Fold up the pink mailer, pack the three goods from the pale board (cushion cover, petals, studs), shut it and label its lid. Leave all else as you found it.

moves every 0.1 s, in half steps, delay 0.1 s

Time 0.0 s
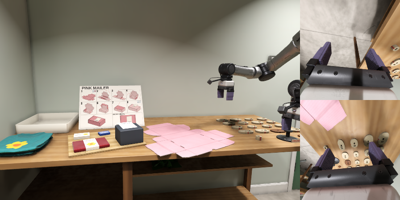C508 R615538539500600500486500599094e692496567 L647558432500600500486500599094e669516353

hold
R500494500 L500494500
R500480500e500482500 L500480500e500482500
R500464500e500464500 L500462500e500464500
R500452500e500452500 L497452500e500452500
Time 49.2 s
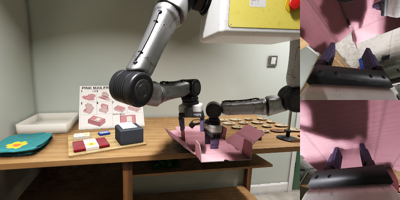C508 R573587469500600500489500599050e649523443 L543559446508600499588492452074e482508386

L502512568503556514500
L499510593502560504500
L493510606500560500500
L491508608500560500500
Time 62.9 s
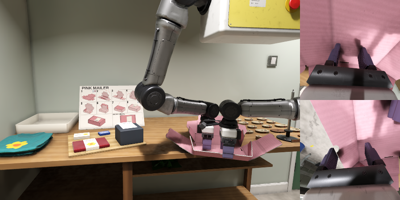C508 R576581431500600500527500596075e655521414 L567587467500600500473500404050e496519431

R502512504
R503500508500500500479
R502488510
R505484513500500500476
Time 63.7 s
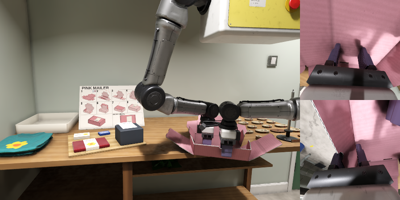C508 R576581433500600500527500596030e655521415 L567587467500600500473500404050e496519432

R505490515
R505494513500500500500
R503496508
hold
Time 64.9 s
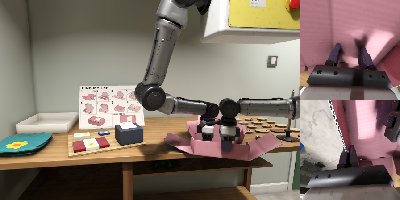C508 R577579437500600500527500596004e656522417 L567587467500600500474500404050e496519432

hold
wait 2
L500490500
L497466500
L499434501500500500500
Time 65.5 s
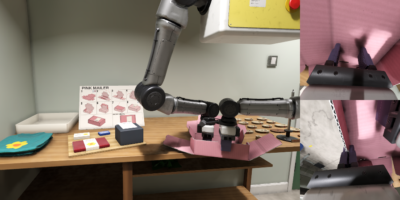C508 R577579437500600501527499596003e656522417 L567586467500600500473500404050e496519431

L497414503
R502502504499496499500 L492420506500496500500
R503502511497490500500 L485436510500490500500
R505502521497484500500 L472458515500484500500
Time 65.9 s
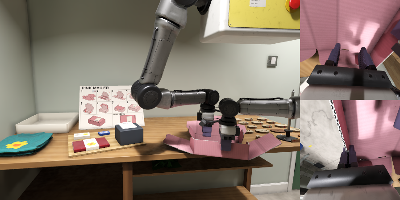C508 R577578438500600501525499597003e656522417 L566570467500600500475500403050e492518432

R506502528497480500500 L459474517500480500500
R506502531499478499500 L437490511500478500500
R506502531499476499500 L417496506500478500500
R505502532499476499500 L402500498500478500500
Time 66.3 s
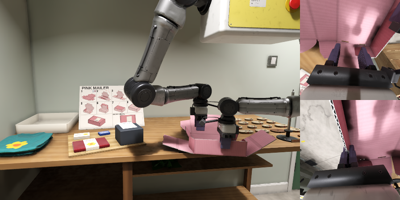C508 R579579444500600501511499599003e657522423 L556565470500600500489500401050e486516431

R505502532499478499500 L404502491500478500500
R506502534499478499500 L423506490499476501500
R505502532499478499500 L450512491499478501500
R506502528499482499500 L473524496500482500500
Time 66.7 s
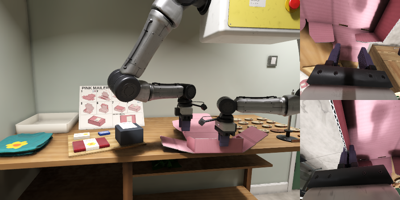C508 R580579450500600501495499600003e659522431 L538566469500600500506500400050e472509424

R505500521499488499500 L484534496500488500500
R503500508499494499500 L493546499500494500500
L501554499
L517540502
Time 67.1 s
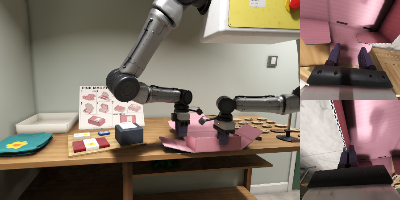C508 R581578454500600501487499599003e660522435 L535574469500600500513500401050e471509421

R500502500 L530516506
L540502508
L544500503
L547500495
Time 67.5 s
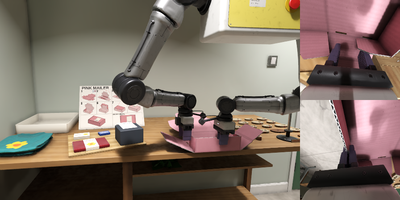C508 R581579454500600501487499599003e660522435 L541577470500600500513500401050e477512422

L546498489
L541498481
L532498478
L511490491
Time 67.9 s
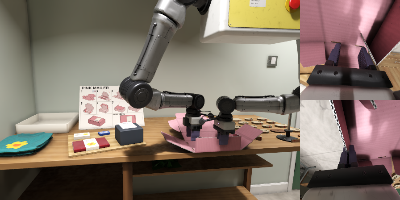C508 R581579454500600501487499599003e660522435 L550577467500600500513500401050e483515422

L488476510
L464464521
L454454519500500500524
L456446514
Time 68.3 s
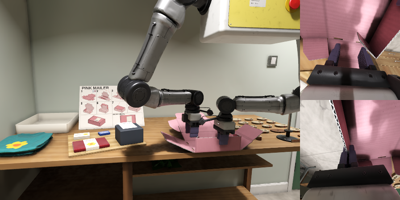C508 R581579454500600501487499599003e660522435 L548573468500600500513500401050e481514422

L465444511e469482498
L478456515
L486474523
L491484553
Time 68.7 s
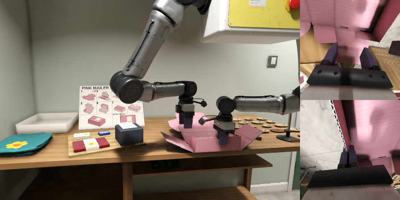C508 R581579454500600501487499599003e660522435 L540562471500600500513500401067e475511423

L495488578
L495490586
L495492575
L497496544
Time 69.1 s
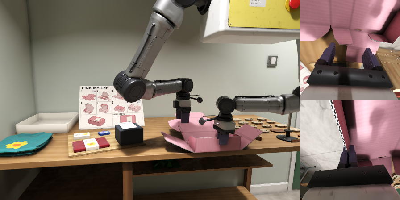C508 R581579454500600501487499599003e660522435 L539559486500600500513500401074e477511432

hold
hold
hold
hold
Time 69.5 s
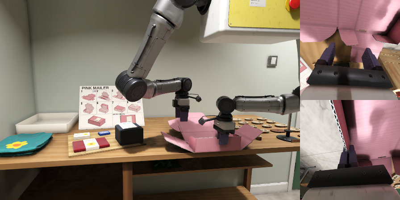C508 R581579454500600501487499599003e660522435 L539559490500600500513500401074e478511436

hold
hold
L503500500
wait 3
L503518500
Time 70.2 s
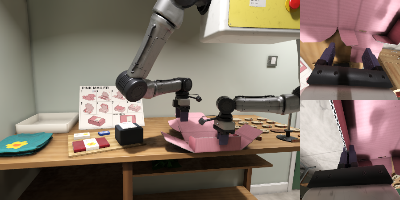C508 R581579454500600501487499599003e660522435 L539559490500600500513500401074e478511436

L506538503
L509554503
L509558503
L506554500
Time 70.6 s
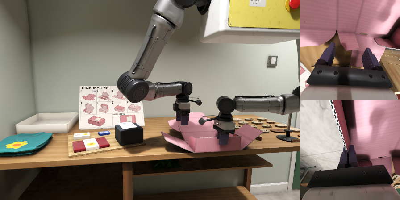C508 R581579454500600501487499599003e660522435 L540565491500600500513500401074e480512436

L504542498
L501524493
L500510489
L501500482
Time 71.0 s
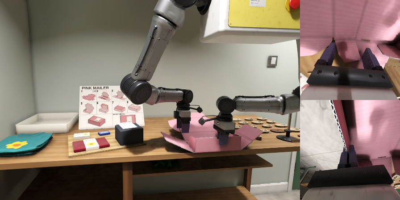C508 R581579454500600501487499599003e660522435 L541574490500600500513500401074e483513435

L505496477
L509490473
L511488471
L515488467
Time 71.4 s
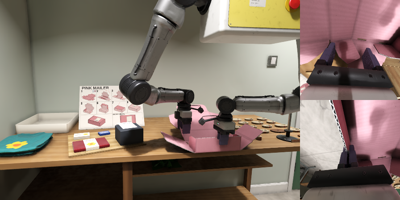C508 R581579454500600500487500599003e660522435 L542573486500600500513500401074e482513433

L519490460
L524494454
L524502451
L517508456
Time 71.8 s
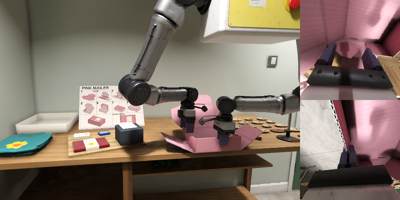C508 R581579454500600500487500599003e660522435 L545570480500600501513501401074e482514429

L510514460
L506516467
L504518473496502499500
L504520482
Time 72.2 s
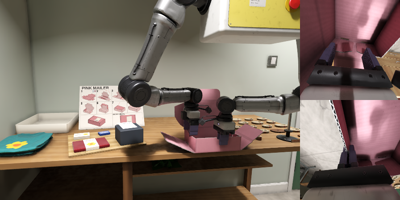C508 R581579454500600500487500599003e660522435 L548571472499600502513502401074e482514424

L503524489
L503524489
R500500500500500500500
hold
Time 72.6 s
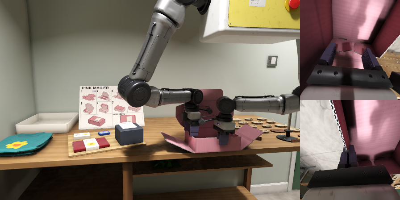C508 R581579454500600500487500599003e660521435 L548571471499600502513502401073e482514423

hold
R500498500500500500518 L503524489496500499497
hold
hold
hold
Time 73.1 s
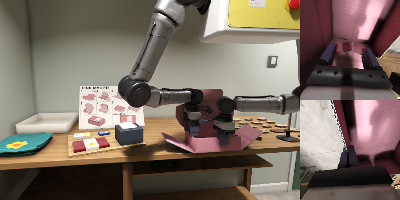C508 R581579454500600500487500599006e660522435 L548571471499600503513503401071e482515423

hold
hold
R503498497499502499500
R503480497499512499500e501500499
R503458497500526500500e503500489 L501522490496502499503
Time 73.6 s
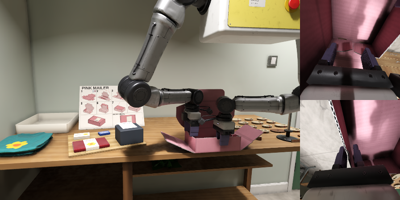C508 R580579454500600500487500599021e660522435 L548572471499600502513502401069e482515423

R508440500500538500500 L501522490496502499503
R517434502500546500532 L501522490496500499503
R531444511500548500500 L501522490496500499503
R550458520500550500500
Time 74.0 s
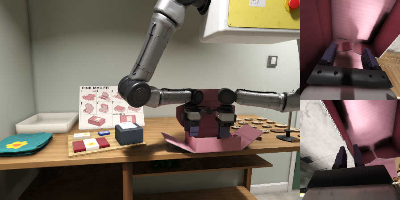C508 R582568455500600500512500599021e660522432 L548572471499600502513502401070e482515423

R571470529499554499500
R586476538499560499500
R593478542500562500500
R594478543501562499500
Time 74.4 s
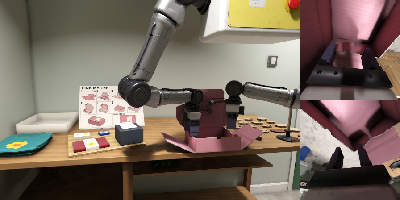C508 R595560461500600500548501588047e668519425 L548571471499600502513502401071e482515423

R596478542501562499500
R594480543500562500500
R596488542500560500500
R597502540499558499500
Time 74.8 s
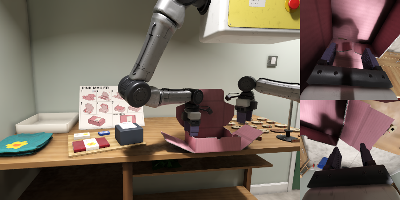C508 R614556470499600500582500558053e678515419 L548571471499600502513502401071e482515423

R601522536499552499500
R603538534501544499500
R587540525501532499500
R564532517501524499500
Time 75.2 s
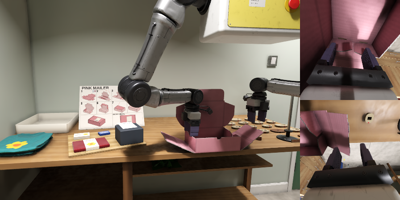C508 R634559479500600500597500524053e685510414 L548571471499600502513502401071e482515423

R534518508
R513506501500504500500
hold
hold
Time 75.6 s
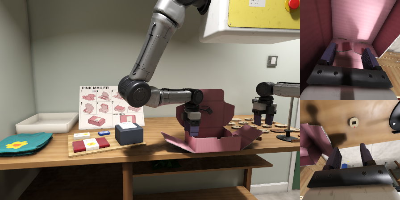C508 R643563481500600500599500513053e687509413 L548571471499600502513502401071e482515423

hold
hold
R503500494
R501500493
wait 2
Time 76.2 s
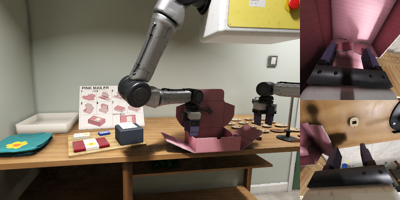C508 R643563481500600500599500513053e687509412 L548571471499600502513502401071e482515423

hold
R506500497
R508500497
hold
R506502497
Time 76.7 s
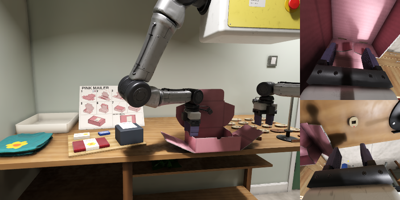C508 R643563481500600500599500513053e688508412 L548571471499600502513502401071e482515423

R504506498
R503512497
R501534496
R500552494
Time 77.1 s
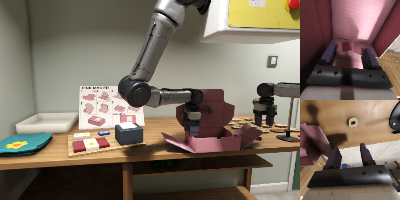C508 R644564481500600500599500513053e688508412 L548571471499600502513502401071e482515423

R489540495
R473510494
R454468490
R436438486
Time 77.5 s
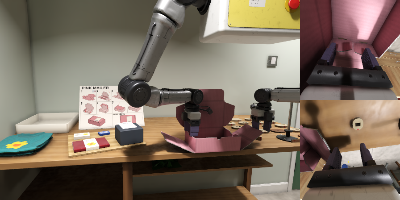C508 R641571481500600500599500513053e684510412 L548571471499600502513502401071e482515423

R416430484
R402442481
R393460481
R396476481
